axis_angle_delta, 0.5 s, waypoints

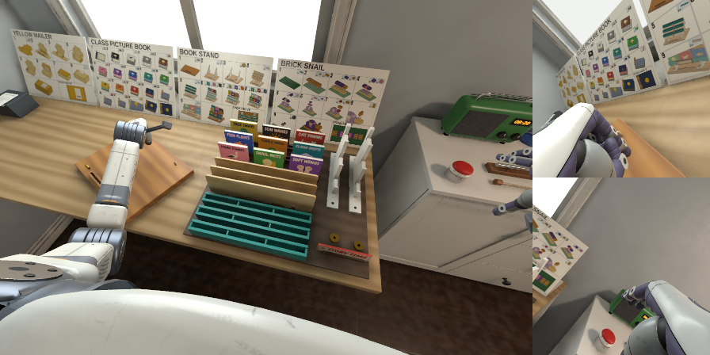R 501 -405 288, 53 0 -85, 85 0 53, 96, tips 15 -12 123, 21 106 124, 4 106 125, -13 107 122, -28 104 102. L 615 603 87, 23 21 -95, -72 -62 -31, 0, tips 21 -44 80, 17 -48 125, 6 -44 74, -10 -40 66, -22 -39 59. Base. Head 14 53. Camera 122 18 661, 59 15 -80, 24 -97 0

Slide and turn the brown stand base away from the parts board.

right position: 0.0 0.0 0.0; rotation: -0.69 0.35 0.64 0.1; thumb: 0.0 0.0 0.0; index: 0.0 0.0 0.0; middle: 0.0 0.0 0.0; ring: 0.0 0.0 0.0; little: 0.0 0.0 0.0
left position: 4.9 0.0 -3.2; rotation: -0.02 -0.07 -1.00 8.9; thumb: -0.1 0.0 0.0; index: -0.1 0.0 0.0; middle: 0.1 0.0 0.1; ring: 0.0 0.0 0.0; little: 0.0 0.0 0.0
base: 0.0 0.0 0.0
